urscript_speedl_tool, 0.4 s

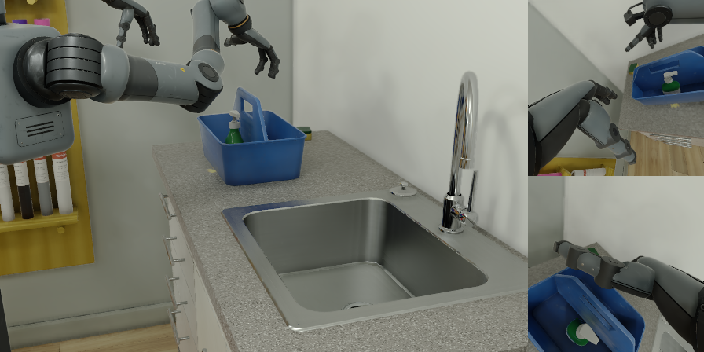R -38 273 1688, -12 99 8, 83 6 55, 49, tips 118 22 60, 26 71 119, 6 105 124, -17 97 121. L -346 186 1667, 0 100 0, -64 0 -77, 96, tips 17 13 122, 29 -106 123, 6 -107 125, -18 -107 121. Camera 716, 0 32 95, 100 1 0

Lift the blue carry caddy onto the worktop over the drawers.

speedl(in_tool([0.001, -0.052, -0.086, 0.00, 0.00, 0.00]), a=5) # right
rq_move(114) # right
set_thumb([0.000, 0.000, 0.000]) # right
set_index([0.001, 0.010, 0.007]) # right
set_middle([0.000, 0.003, 0.001]) # right
set_ring([-0.001, 0.014, 0.000]) # right
speedl(in_tool([0.000, 0.000, 0.000, 0.00, 0.00, 0.00]), a=5) # left
rq_move(0) # left
set_thumb([0.000, 0.000, 0.000]) # left
set_index([0.000, 0.000, 0.000]) # left
set_middle([0.000, 0.000, 0.000]) # left
set_ring([0.000, 0.000, 0.000]) # left
